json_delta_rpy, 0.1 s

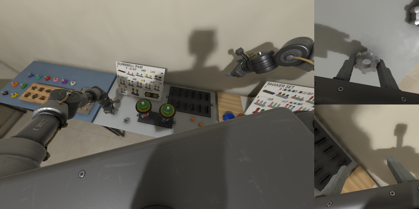R 485 -582 404, 62 -24 -75, 44 -68 59, 84. L 569 264 32, 1 0 -100, -99 17 -1, 46. Base. Head -14 62. Camera 113 -16 861, 46 -11 -88, -24 -97 0

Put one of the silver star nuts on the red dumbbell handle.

{"left": {"position": {"x": -0.8, "y": -2.5, "z": 22.0}, "rotation": {"roll": -0.1, "pitch": 0.2, "yaw": -0.5}, "grip": 0.33}}
